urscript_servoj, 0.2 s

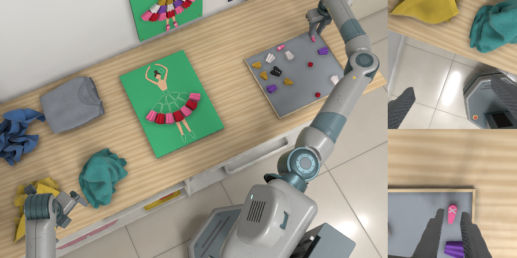R joints 103 93 -110 55 -86 83 -2, 321 -906 849, 0 0 -100, -59 -81 0, 28. L joints 122 52 -104 102 -68 98 -130, 560 322 1104, 0 0 -100, 0 -100 0, 128. Torso joints 642. Base. Camera 118 228 2479, 21 -27 -94, -81 -59 -1
servoj([1.7910, 1.6301, -1.9270, 0.9540, -1.5023, 1.4482, -0.0427]) # right
rq_move(199) # right
servoj([2.1352, 0.9044, -1.8075, 1.7838, -1.1906, 1.7064, -2.2764]) # left
rq_move(0) # left
set_torso([0.642])
set_base([0.000, 0.000, 0.0000])

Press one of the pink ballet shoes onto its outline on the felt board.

servoj([1.7681, 1.6269, -1.9535, 0.9540, -1.4715, 1.4108, -0.0305]) # right
set_base([0.000, 0.000, -0.0002])
